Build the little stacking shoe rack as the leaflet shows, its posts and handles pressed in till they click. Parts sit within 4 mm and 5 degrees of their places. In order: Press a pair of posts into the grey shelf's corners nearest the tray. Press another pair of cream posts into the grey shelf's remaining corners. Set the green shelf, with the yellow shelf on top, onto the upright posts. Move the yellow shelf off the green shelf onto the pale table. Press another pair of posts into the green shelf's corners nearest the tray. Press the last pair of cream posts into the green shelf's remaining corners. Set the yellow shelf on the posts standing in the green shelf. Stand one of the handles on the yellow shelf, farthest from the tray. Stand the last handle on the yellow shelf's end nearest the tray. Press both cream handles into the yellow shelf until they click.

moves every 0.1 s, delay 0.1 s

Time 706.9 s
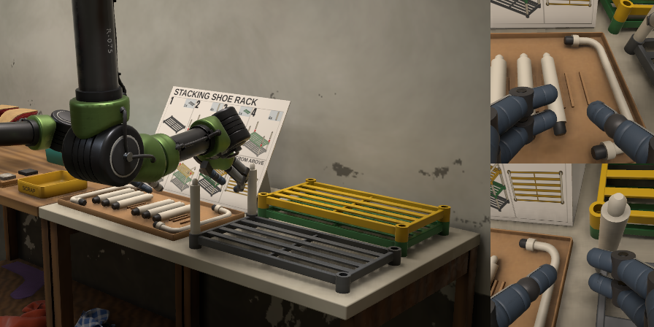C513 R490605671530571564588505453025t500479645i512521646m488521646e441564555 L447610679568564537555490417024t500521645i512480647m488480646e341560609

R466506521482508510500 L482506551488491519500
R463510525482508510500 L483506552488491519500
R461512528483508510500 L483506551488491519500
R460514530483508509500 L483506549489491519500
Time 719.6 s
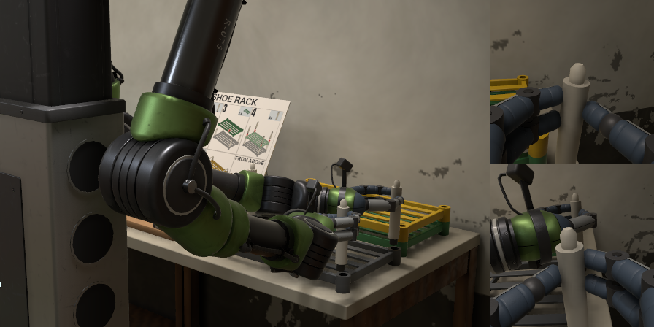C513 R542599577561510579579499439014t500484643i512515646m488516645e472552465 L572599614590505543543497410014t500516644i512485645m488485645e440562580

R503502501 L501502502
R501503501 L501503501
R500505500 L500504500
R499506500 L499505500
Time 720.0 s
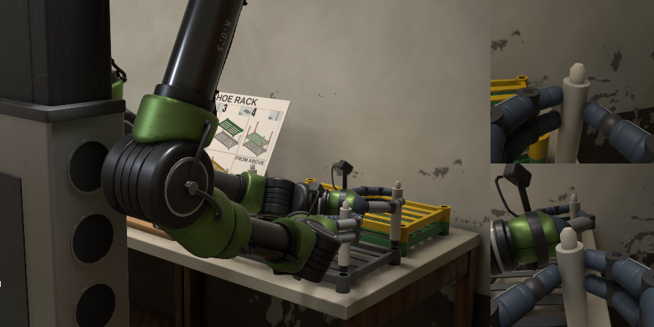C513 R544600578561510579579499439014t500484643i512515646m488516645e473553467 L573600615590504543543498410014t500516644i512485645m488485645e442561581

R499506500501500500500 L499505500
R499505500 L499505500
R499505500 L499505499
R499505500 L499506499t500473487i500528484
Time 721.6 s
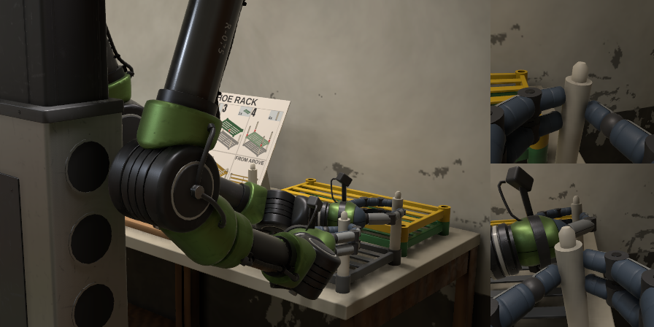C513 R543605578561508579579500439014t500484644i512515645m488515645e475555470 L573605614591501542542498409014t500517644i512487645m488486645e447559583

hold
R500506500t500524488i500481492m500481492 L498510500t500475487i500518492m500518492
R500503499t500508497i500493498m500493498 L498506501t500491497i500506498m500507498
R501501499t500499500i500501500m500501500 L498502501t500501500i500499500m500499500
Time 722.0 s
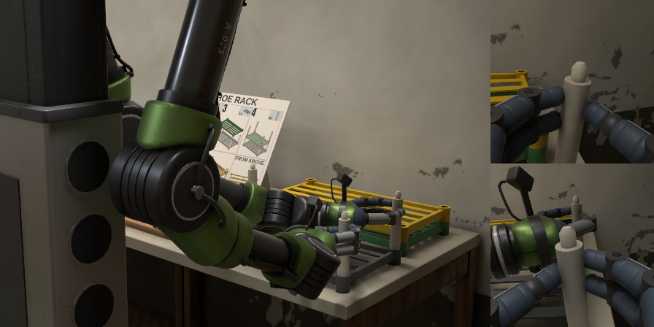C513 R543605578561508579579500439014t500484643i512515646m488516645e475555470 L573605614590502543543498410014t500517644i512486645m488486645e447559583

R501500500t500498500i500502500m500502500 L499500500t500502500i500498500m500498500
R500499500t500497500i500502500m500503500 L499498500t500503500i500498500m500497500
R499497500t500496500i500503500m500504500 L499495499t500504500i500497500m500496500
R497497497t500485501i500514500m500513500 L496495498t500514501i500485501m500486501
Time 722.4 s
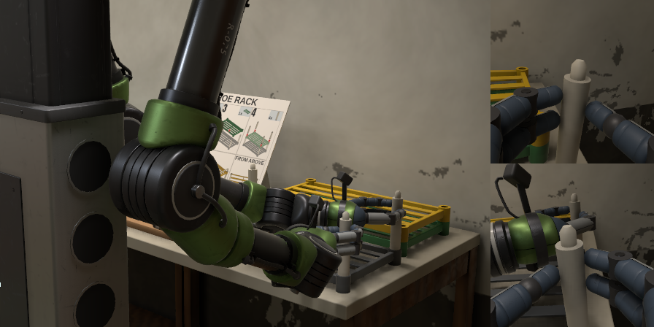C513 R544605578561509579579500439020t500481644i512518646m488519646e474555469 L573605615590504543543498410020t500520645i512483645m488483645e444560582

R494497493t500477502i500522501m500521501 L492495496t500521501i500477501m500479501
R490496488499499501500t500472502i500528501m500527501 L484496494t500526500i500471501m500473501
R487493485498499502500t500471500i500529500m500529500 L477494493499500501500t500528500i500470501m500471501
R493491494495498506500t500471500i500529500m500529500 L470492500495500505500t500528500i500471500m500470500
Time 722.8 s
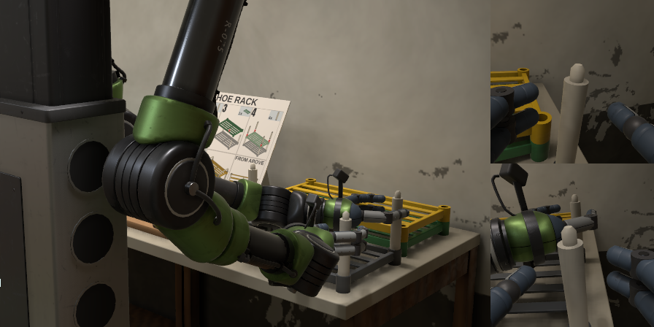C513 R541604575560511579580500440076t500452646i512545647m488545647e471552467 L569604613590505542543498410074t500547646i512455647m488456647e439562580

R501490507492497509500t500474500i500524500m500529499 L467490510491500508500t500528500i500471500m500471500
R513489522490496513500i500516500 L468488522487500511500m500482500
R520489532488496515500t500490499i500512499 L472488532485500513500t500511499m500488499
R526489536487496517500 L474488537483499515500
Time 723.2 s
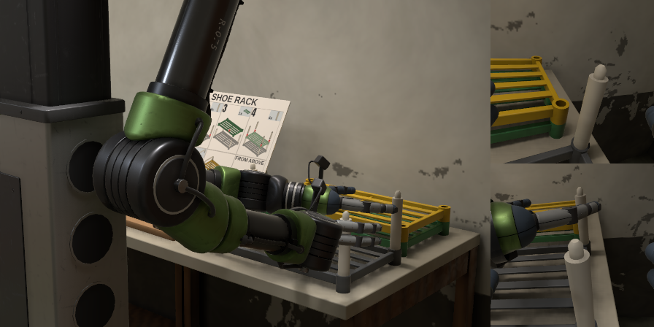C513 R543601580554527580582505443126t500427646i512570647m488573646e472554469 L558600619589520540543491410126t500574646i512427647m488428647e427564577

R527489535486496518500 L475489539483499516500
R529488531485496518500 L475490539482499516500
R529487526485496518500 L474490539482499516500
R529487523485495518500 L474489539482499516500
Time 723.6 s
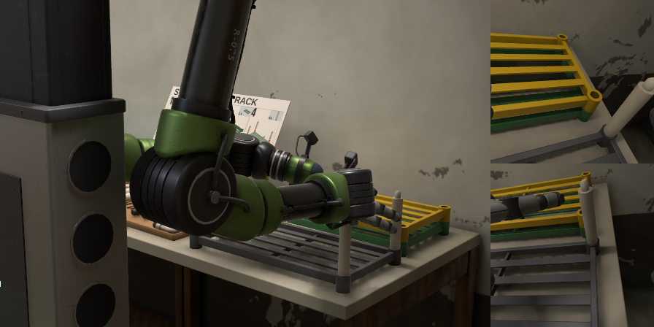C513 R552598590544547577583512445126t500425645i512574647m488574646e479558477 L551598630584541535545482413126t500575645i512426647m488426647e426564577

R529488521485496518500 L475489539482500516500
R528490523486496518500 L475489539482500516500
R527492526486496518500 L475489539483500516500
R525494530486495518500 L475489539483499516500
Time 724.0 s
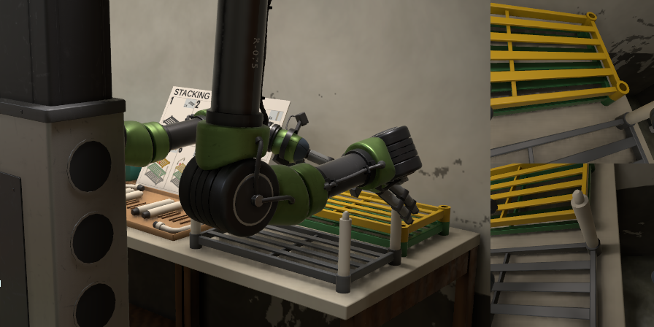C513 R561595598528566569582521447126t500425645i512574647m488574646e493563492 L543595644574562524549473417126t500575645i512426647m488426647e430563583

R524496533486495518500 L475489539483499516500
R522498535486495517500 L475489539482499516500
R522499537486495517500 L475488539483500515500
R520499536486496516500 L476489537483500515500
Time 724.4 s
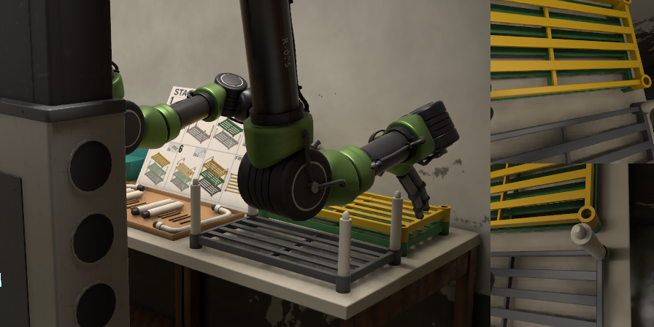C513 R569594609509581558580529448126t500425645i512574647m488574646e512563508 L534592657561579510556467424126t500575645i512426647m488426647e437560594

R519499535487496516500 L477490535484500514500
R516500530489497514500 L480491530486500512500
R514500526491497511500 L484492525489500510500
R510499519494498508500 L488493518492500508500
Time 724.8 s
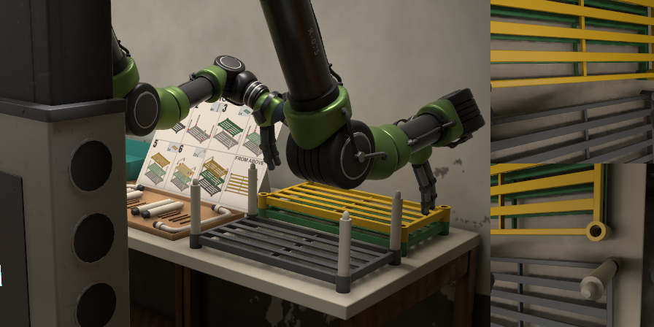C513 R576595621490588546576536446126t500425645i512574647m488574646e530556525 L527589669548588495561462430126t500575645i512426647m488426647e443554609

R507499513496498506500 L491495513494500506500
R503499507 L494497507
L497498502
R500499500499500500500
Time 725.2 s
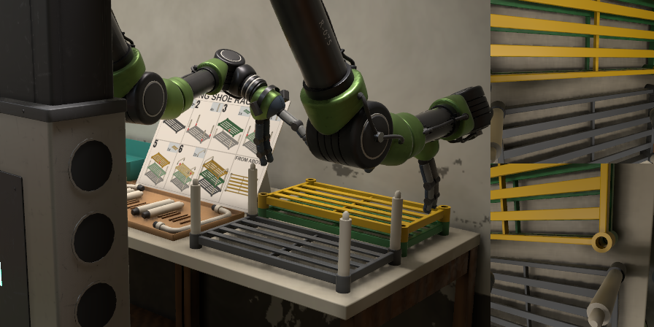C513 R578595625483590541575539446126t500425645i512574647m488574646e538550533 L524588673542590489563462433126t500575645i512426647m488426647e445549616

hold
hold
hold
hold
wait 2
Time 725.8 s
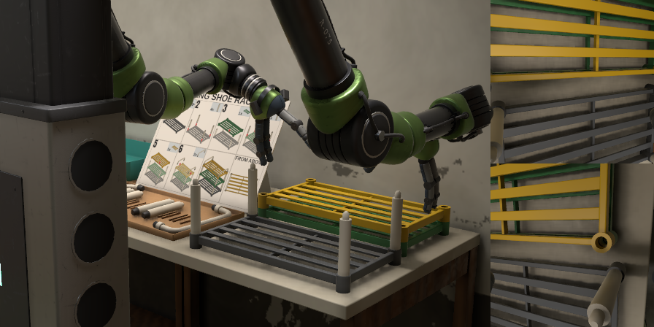C513 R578595625483590540575538446126t500425645i512574647m488574646e538550533 L524587673542590489563462433126t500575645i512426647m488426647e445549616

R500499498
hold
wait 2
B501500500
B507503500
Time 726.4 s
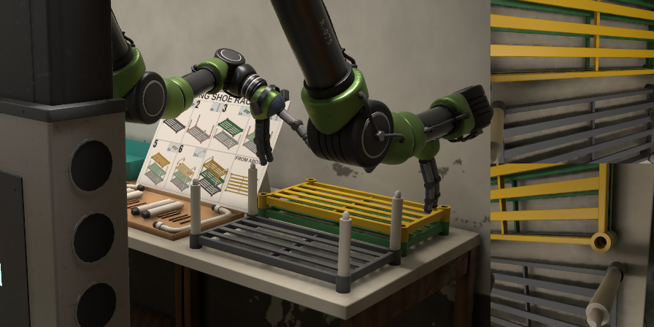C513 R578595625483590540575538446126t500425645i512574647m488574646e538550533 L524587673542590489563462433126t500575645i512426647m488426647e445549616

B518508500
B530512500
B539515500
B541516500
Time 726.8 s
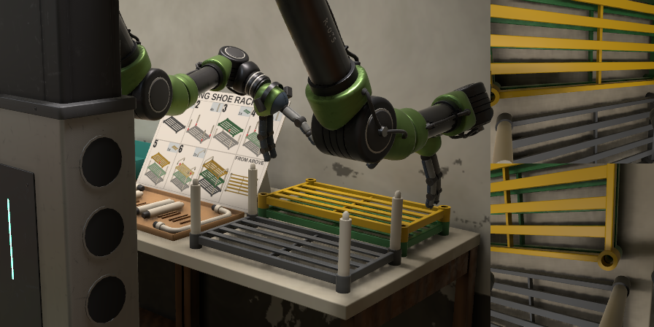C513 R581594634484590541575538446126t500425645i512574647m488574646e541550541 L527587681542590489563462433126t500575645i512426647m488426647e448549624

B538515500
B529511500
B516507500
hold
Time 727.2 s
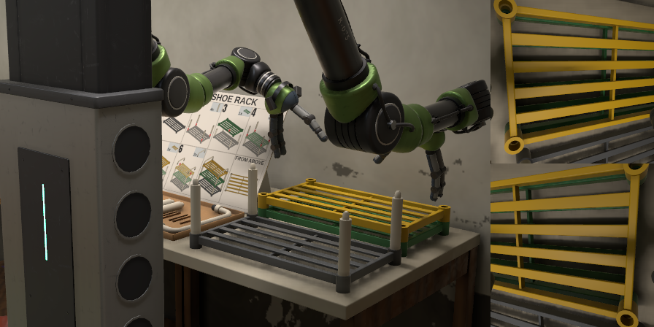C513 R588596651483590540575538446126t500425645i512574647m488574646e546550557 L533588699542590488564462433126t500575645i512426647m488426647e454550640

hold
hold
hold
hold
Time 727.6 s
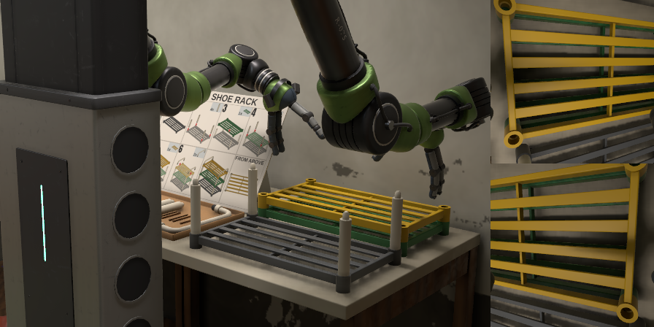C513 R587594649484590541575538446126t500425645i512574647m488574646e546550557 L532587696542590489563462433126t500575645i512426647m488426647e454550641

hold
hold
hold
hold
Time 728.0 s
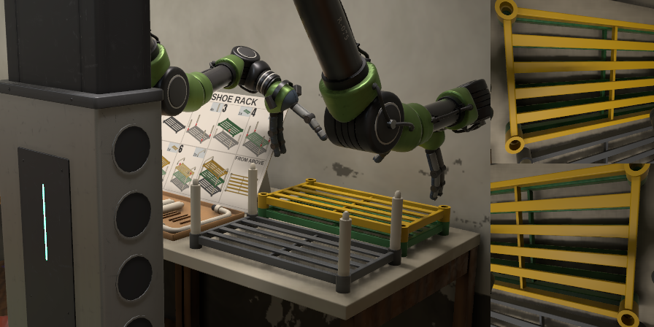C513 R587595650483590540575538446126t500425645i512574647m488574646e547550558 L533588698542590489564462433126t500575645i512426647m488426647e454549641

hold
hold
hold
hold
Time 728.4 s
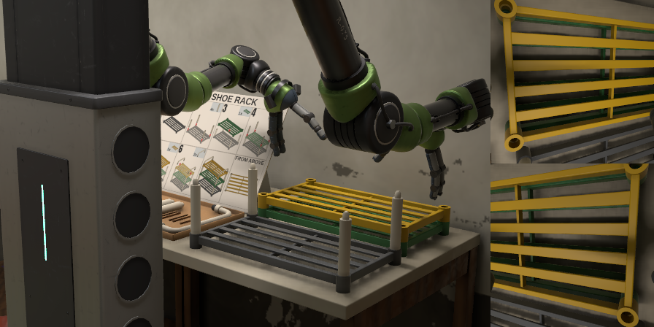C513 R587595650483590540575538446126t500425645i512574647m488574646e547550558 L533587698542590489563462433126t500575645i512426647m488426647e454549641

R499505500 L500506499
R499511502 L501514499
R499519504 L502525499
R499524505 L503533500
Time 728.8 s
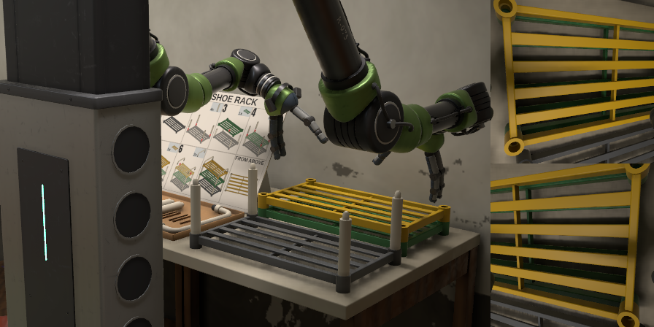C513 R587598651483590540575538446126t500425645i512574647m488574646e547550559 L533592698542590489563462433126t500575645i512426647m488426647e454549641

R499531504500501500500 L503542500
R499536503 L503548500500499500500
R498537502 L502548499
R498534501500500500500 L501544498
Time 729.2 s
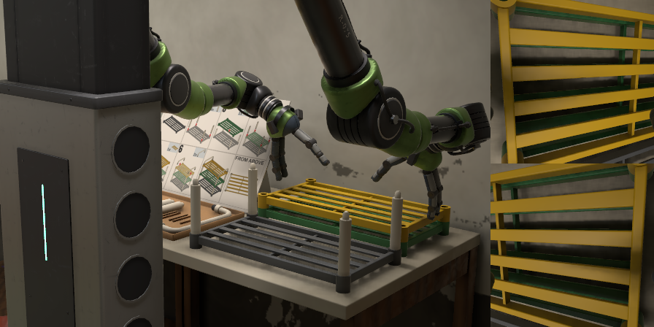C513 R587608652483590540575538445126t500425645i512574647m488574646e548549560 L535605698542590488564462433126t500575645i512426647m488426647e455548642

R498528500 L501536498500500500500
R498523500 L501530497
R497515501 L502520497
R496509502 L503513496
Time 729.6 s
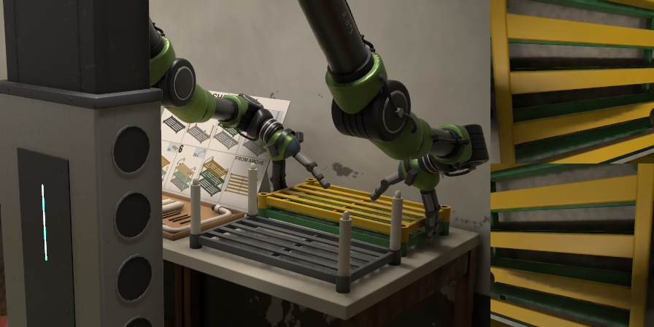C513 R587618653483590540575538445126t500425645i512574647m488574646e550546563 L535618698542590488564461433126t500575645i512426647m488426647e458546645

R494504503 L504506494
R492501504 L505502493
R492499505 L506499493
R493498504 L506498493
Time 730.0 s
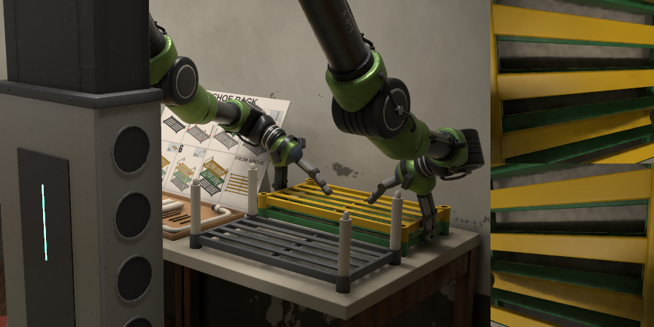C513 R585620654484590540575538445126t500425645i512578645m488577645e550546564 L537620696542590489564462433126t500575645i512423646m488423645e459545646

R495494503i500496501m500496502 L504494495m500504502
R496489501i500493502m500493503 L502489496i500506502
R497480500i500491503m500491504 L500480497i500508503m500508503
R496471499i500490504m500490505 L498471497i500510503m500510504
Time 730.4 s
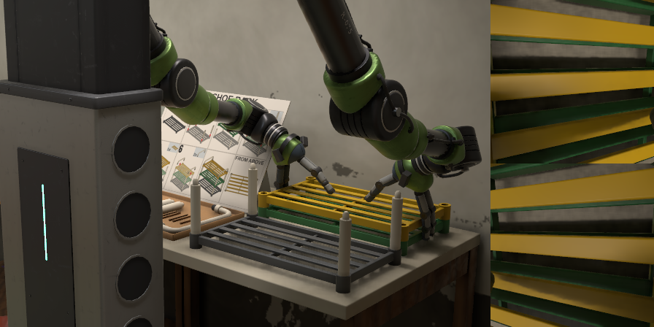C513 R584618655484590540575538445126t500425645i512580644m488580644e549546564 L538619696542590489564462433126t500575645i512420644m488420644e459546645

R495461499i500489505m500489505 L497461497i500511504m500511504
R493454499i500488505m500488505 L495453496i500512504m500512504
R492445499i500487505m500487505 L494445496i500512505m500512505
R489440498i500487505m500486505 L492440495i500513505m500513505
